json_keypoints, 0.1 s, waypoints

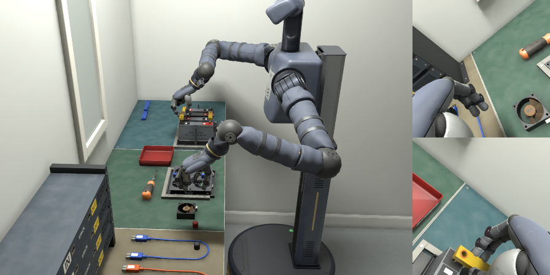R 487 -78 133, 0 1 -100, 100 0 0, 13, tips 15 33 124, 24 61 125, 7 61 125, -10 43 55, -22 42 51. L 400 531 150, 0 0 -100, -100 0 0, 42, tips 15 -19 124, 24 -75 126, 6 -75 125, -10 -41 66, -21 -39 59. Base. Camera 339 1644 874, 2 -89 -45, -100 -3 0
{"right": {"points": [486.9, -78.4, 252.7, 471.1, -77.5, 132.7, 503.6, -77.6, 132.8], "thumb": [15.0, 33.3, 124.0], "index": [23.6, 60.8, 125.1], "middle": [6.5, 60.7, 125.3], "ring": [-9.9, 43.3, 55.4], "little": [-22.1, 42.1, 50.5]}, "left": {"points": [400.4, 531.2, 269.5, 369.4, 531.5, 149.6, 431.2, 531.4, 149.5], "thumb": [14.9, -18.5, 124.2], "index": [23.8, -75.5, 125.5], "middle": [6.2, -75.2, 124.9], "ring": [-10.3, -40.6, 66.3], "little": [-21.2, -39.3, 59.5]}, "base": [0.0, 0.0, 0.000]}

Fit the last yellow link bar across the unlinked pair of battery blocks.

{"right": {"points": [486.3, -78.2, 242.0, 476.3, -77.6, 122.0, 497.3, -77.3, 122.1], "thumb": [17.1, 53.8, 116.9], "index": [21.6, 50.4, 122.3], "middle": [5.3, 50.3, 121.2], "ring": [-10.0, 43.6, 55.4], "little": [-21.4, 41.2, 51.0]}, "left": {"points": [400.4, 531.9, 269.6, 369.3, 531.4, 149.6, 431.4, 531.3, 149.6], "thumb": [14.9, -18.1, 124.5], "index": [22.8, -76.2, 125.3], "middle": [6.8, -75.4, 124.8], "ring": [-10.3, -40.7, 66.4], "little": [-21.6, -39.4, 59.4]}}
